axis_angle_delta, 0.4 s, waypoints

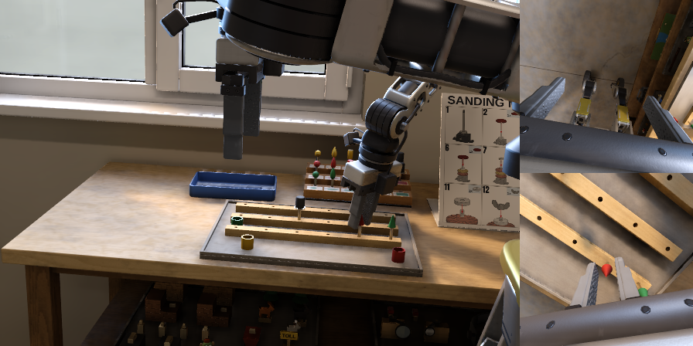R 246 -387 60, 15 -13 -98, -65 -76 0, 25. L 399 64 314, 0 0 -100, 0 -100 0, 110. Base. Camera 259 846 502, 14 -95 -28, -99 -16 4

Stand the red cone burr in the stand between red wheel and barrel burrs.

right position: 0.0 0.0 -0.2; rotation: -0.82 -0.40 -0.42 0.1; gripper: 0.8
left position: 0.0 0.0 0.0
base: 0.0 0.0 0.0
